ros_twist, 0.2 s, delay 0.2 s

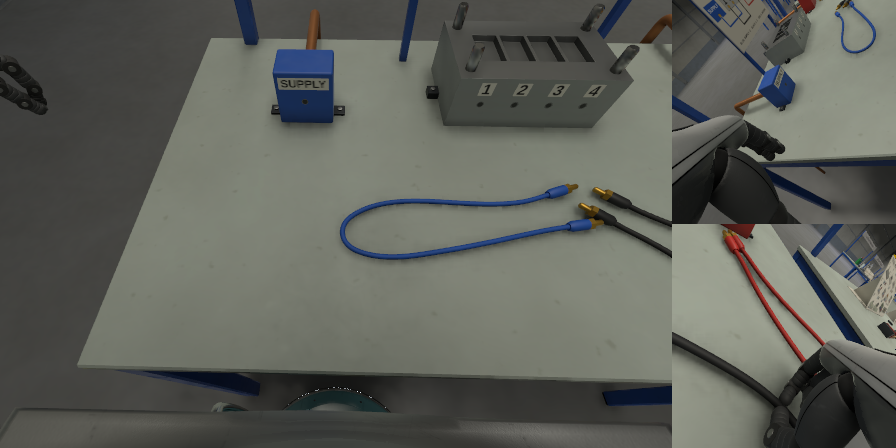R 272 -698 -2, 0 1 -100, 59 -81 -1, 0, tips 18 36 106, 19 54 108, 7 45 63. L 450 420 165, 0 0 -100, -65 76 0, 96, tips 15 12 123, 21 -104 125, 4 -107 125. Base. Head 1 59. Camera 168 1 420, 51 1 -86, 2 -100 0

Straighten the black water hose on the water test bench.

right_twist: {linear: {x: -0.003, y: -0.004, z: 0.004}, angular: {x: 0.00, y: 0.00, z: 0.00}}
right_gripper: {position: 0.000}
right_thumb: {thumb_x: 0.000, thumb_y: 0.000, thumb_z: 0.000}
right_index: {index_x: 0.000, index_y: 0.000, index_z: 0.000}
right_middle: {middle_x: 0.000, middle_y: 0.000, middle_z: 0.000}
left_twist: {linear: {x: 0.000, y: 0.000, z: 0.000}, angular: {x: 0.00, y: 0.00, z: 0.00}}
left_gripper: {position: 0.096}
left_thumb: {thumb_x: 0.000, thumb_y: 0.000, thumb_z: 0.000}
left_index: {index_x: 0.000, index_y: 0.000, index_z: 0.000}
left_middle: {middle_x: 0.000, middle_y: 0.000, middle_z: 0.000}
cmd_vel: {linear: {x: 0.000, y: 0.000}, angular: {z: 0.00}}
head: {pan: 0.00, tilt: 0.00}
